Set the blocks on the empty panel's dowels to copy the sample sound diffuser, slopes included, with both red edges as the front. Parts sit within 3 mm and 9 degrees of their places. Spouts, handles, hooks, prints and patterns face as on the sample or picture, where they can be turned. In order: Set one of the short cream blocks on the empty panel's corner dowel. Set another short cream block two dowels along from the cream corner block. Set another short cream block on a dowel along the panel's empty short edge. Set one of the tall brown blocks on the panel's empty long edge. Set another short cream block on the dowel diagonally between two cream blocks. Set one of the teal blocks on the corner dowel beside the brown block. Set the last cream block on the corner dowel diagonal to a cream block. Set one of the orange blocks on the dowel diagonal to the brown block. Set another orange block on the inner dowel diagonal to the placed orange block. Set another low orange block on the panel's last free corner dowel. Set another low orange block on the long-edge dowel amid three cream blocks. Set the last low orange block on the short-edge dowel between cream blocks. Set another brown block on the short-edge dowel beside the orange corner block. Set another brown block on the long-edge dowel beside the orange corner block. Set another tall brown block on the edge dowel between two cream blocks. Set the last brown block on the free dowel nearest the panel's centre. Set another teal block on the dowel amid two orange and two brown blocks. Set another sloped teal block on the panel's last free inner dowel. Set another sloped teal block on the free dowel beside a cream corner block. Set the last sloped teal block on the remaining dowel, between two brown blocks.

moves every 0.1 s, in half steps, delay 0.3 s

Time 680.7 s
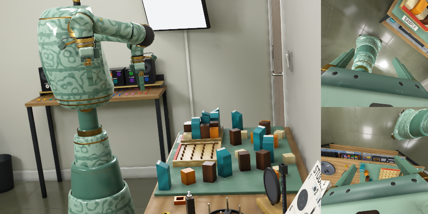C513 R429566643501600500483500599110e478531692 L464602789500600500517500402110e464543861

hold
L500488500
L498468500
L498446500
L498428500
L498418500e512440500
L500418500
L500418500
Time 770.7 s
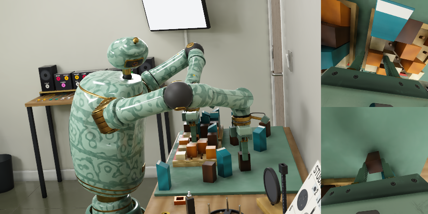C513 R561648635500600500501500400037e505574592 L521647701500600502484502401054e532561765

R474424517498506500500 L508422502500494500500
R459418529498508500500 L522414506498488500500
R441430539500510500500 L550426509498482500500
R427448550502510502500 L578444512500478500500
R419470556500510502500 L596464516500476500500
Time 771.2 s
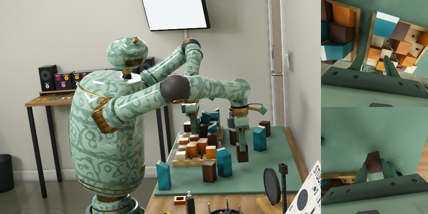C513 R559637637500600500498500400037e503567593 L522636702500600501486501401054e528554768

R413488560500510502500 L602484518500476500500
R411500562500508502500 L602504518500476500500
R415506558500508502500 L600522516500476498500
R433514545502508502500 L592546514500476498500
R455520531502506502500 L576564512502476498500
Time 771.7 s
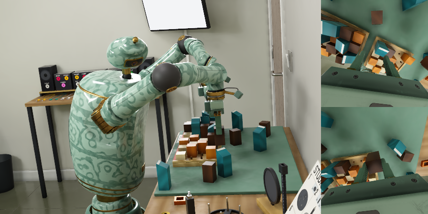C513 R541625648500600499490499401037e497558592 L540623705500600500503500400054e525553774

R476516517 L548568507502482498500
L522558504500488496500
L508536502
L500512500500498498500
hold
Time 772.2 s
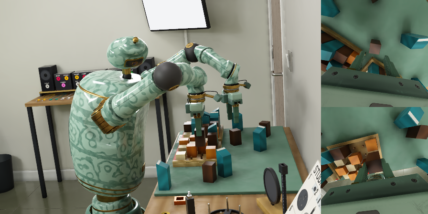C513 R524629660499600499483499401037e499558594 L565635709499600501526501404054e531562770

hold
hold
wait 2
R496500502
hold
R498498500
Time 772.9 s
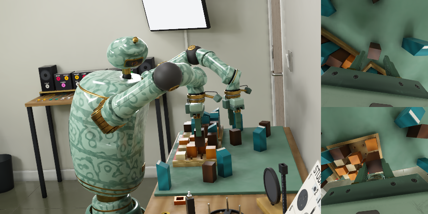C513 R523629660499600500483500401037e499558594 L566640709500600501529500404054e532564770

L498500500
hold
R500502500500500498500 L498502500500498500500
R500506500 L498506502
R500516500 L498510502
R500528500 L498510500
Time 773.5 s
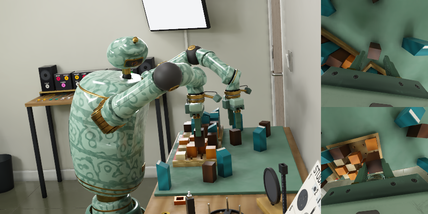C513 R523629660499600500483500401037e499558594 L566640709500600501529500404054e532565770

R498536500e510512506 L500510500
R498538500 L500510500
R498532500 L498510500
R498522500 L498510500
R500516500 L498510500
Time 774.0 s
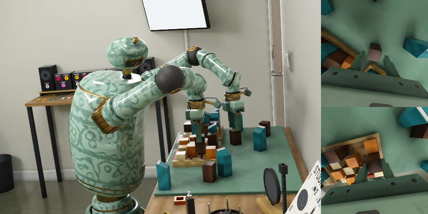C513 R523636660500600500483500401037e500561594 L566643709500600501530500405054e533566770

R500518502 L500510500
R498522500 L500508500
R498524500 L500506500
R498522500 L498506500
hold
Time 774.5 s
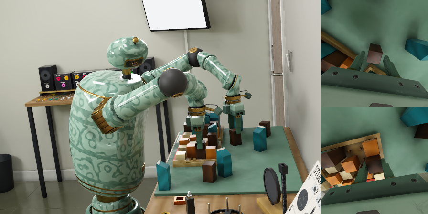C513 R523642660500600500483500401037e503564595 L566646709500600501530500405054e534568770

R498514500 L500500500
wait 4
L502498500
hold
hold
hold
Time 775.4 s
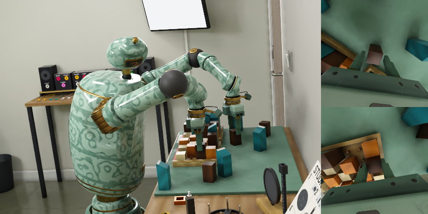C513 R523644660500600500483500401037e503565595 L565647709500600501530500405054e534568770

R498496500
R498478500
R498458500500500500500
R498450500
R498450498
R500452502
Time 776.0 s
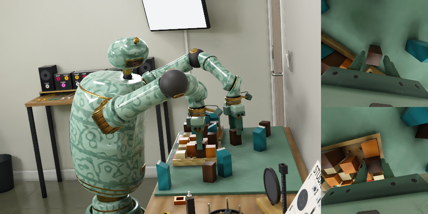C513 R524641661500600500483500401037e503564595 L566647709500600501530500405054e534568770

R500468504
R500478502
hold
hold
hold
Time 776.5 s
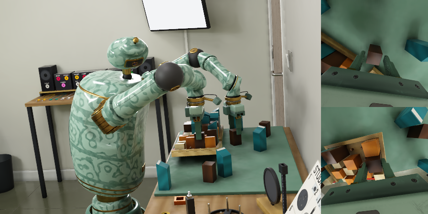C513 R523632660500600497483498401039e500559595 L566646709500600501530500405054e534568770

R498502502
R498512502
R496518502
R498520504
R498522504
R498524502
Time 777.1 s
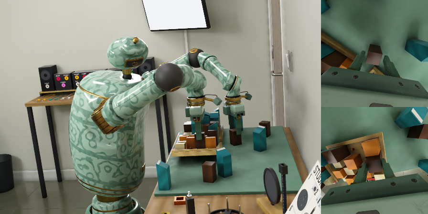C513 R524633660500600499483499401039e500559595 L566646709500600501530500405054e534568770

R498520502
R498516504
R496512504
R496510502
R498508502
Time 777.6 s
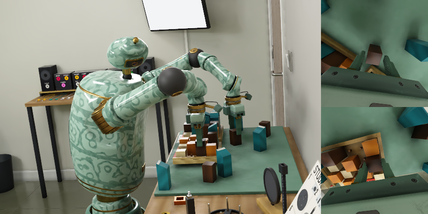C513 R524639660500600499483499401038e502563595 L566646709500600501530500405054e534568770

R498506504
R498510504e502500504
R498512504
R498512502
R498512502
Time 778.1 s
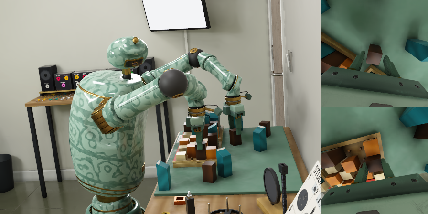C513 R524642660501600499483499401037e503564595 L566646709500600501530500405054e534568770

hold
hold
R498502504 L500500502500498502500
R498502504502500500517 L500500502500498502460
R498500504 L500498500500500500460
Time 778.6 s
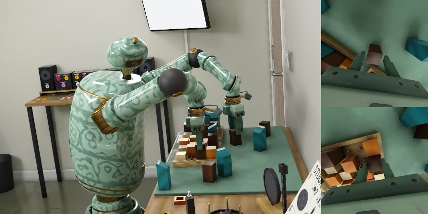C513 R524642660501600499483499401037e503563595 L566646709500600501530500405054e534568770

L498496500500500498460
L498498500500500500490
R498494500 L500496500500500500490
R500472500 L500474500500504500490
R500444494500504500500 L496446496500508500500
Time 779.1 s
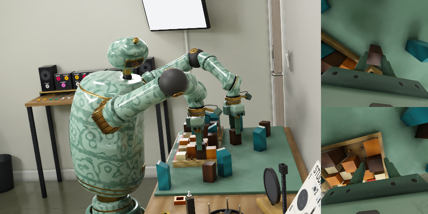C513 R523642660501600499483499401054e503564595 L566646710500600501531501405037e534568770

R499426472500508500500 L490422490500512500500
R501422448500512502500 L484410482500516500500
R502436424500514502500 L477410470500518500500
R504454408500514500500 L471414461500518500500
R504472400500516500500 L461424449500518500500
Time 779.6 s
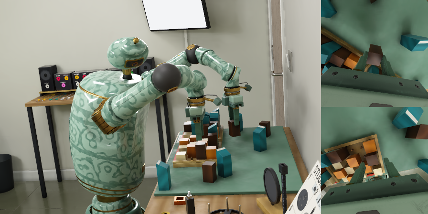C513 R524630656501600500479500402054e498559592 L565634708500600500524500403037e532564770

R504486396498516502500 L453438439500518500500
R504502402498514502500 L446460429500518500500
R504518412498512500500e455520461 L442480423500518500500
R503550430498512500500e471528469 L440498421500518500500
R501576450498514500500 L440510421500518502500
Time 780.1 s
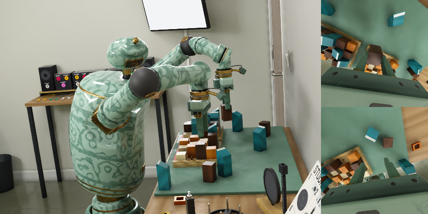C513 R525620633500600500467500406054e481558576 L556615696500600500508500400037e527553762

R501580472498512500500 L442524425500516502500
R500564490 L449534433498516500500
R498534498500504500500 L463540455498514500500
L479542476498510500500
L492528490
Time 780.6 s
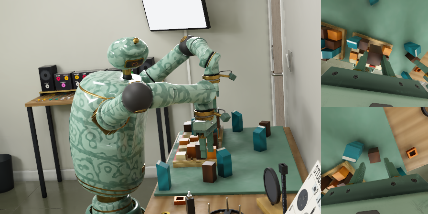C513 R527636616499600500455500410054e475567568 L540616673500600501490501400037e526551744

hold
hold
hold
hold
R500506502 L502502500
R500512502 L502510500502500500500
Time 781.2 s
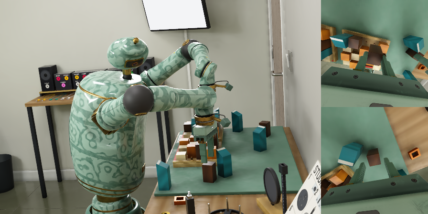C513 R527639616499600500454500411054e475569567 L536623668500600500484500401037e528555738

R500514500 L500524500
R498512500 L500534500e504508494
R498512500 L500538500e508514498
R498514500 L498538500e510518498
R500514500 L498540500
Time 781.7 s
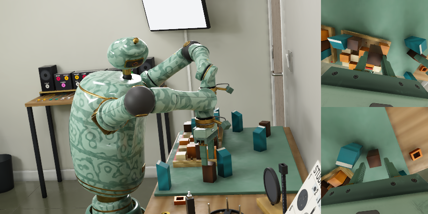C513 R527642616499600500454500411054e476570567 L536627668500600501484501401037e529556737

R500514500 L500538500
R498512500 L498528500
R498512502 L498518502
R498510500 L498516502
R500506500 L500518500
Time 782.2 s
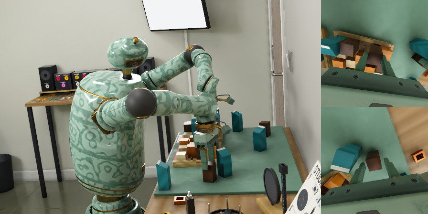C513 R527646616499600500454500411054e477572567 L536638667500600501484501401037e531561736

L500522500
L500524500
L500518500
L500514500
hold
